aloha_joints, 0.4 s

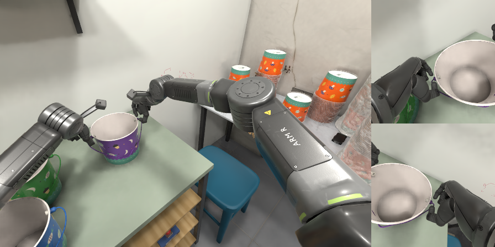R joints 98 18 -113 48 111 -34 14, 714 -101 129, 3 22 -97, 96 26 9, 11, tips 17 29 106, 17 66 108, 6 43 74, -10 40 65, -22 39 59. L joints 69 17 -57 76 27 -80 69, 661 89 127, 15 -16 -97, -94 -34 -9, 9, tips 17 -30 106, 18 -64 107, 6 -44 73, -10 -40 65, -22 -39 59. Torso joints 303. Base. Camera 92 -35 567, 72 -33 -61, -40 -92 1
[1.197, 0.298, -0.996, 1.320, 0.464, -1.390, 1.197, 0.09, 0.017, -0.030, 0.106, 0.018, -0.064, 0.107, 0.006, -0.044, 0.073, -0.010, -0.040, 0.065, -0.022, -0.039, 0.059, 1.703, 0.313, -1.976, 0.846, 1.934, -0.595, 0.249, 0.11, 0.017, 0.029, 0.106, 0.017, 0.066, 0.108, 0.006, 0.043, 0.074, -0.010, 0.040, 0.065, -0.022, 0.039, 0.059, 0.303, 0.000, 0.000, 0.000]

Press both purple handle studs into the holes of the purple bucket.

[1.213, 0.447, -0.980, 1.567, 0.471, -1.423, 1.201, 0.24, 0.016, -0.022, 0.107, 0.017, -0.073, 0.108, 0.006, -0.043, 0.074, -0.010, -0.040, 0.066, -0.022, -0.039, 0.059, 1.902, 0.461, -2.129, 1.164, 1.759, -0.451, 0.543, 0.25, 0.016, 0.020, 0.107, 0.016, 0.073, 0.107, 0.006, 0.043, 0.075, -0.010, 0.040, 0.066, -0.022, 0.039, 0.060, 0.304, 0.000, 0.000, 0.000]
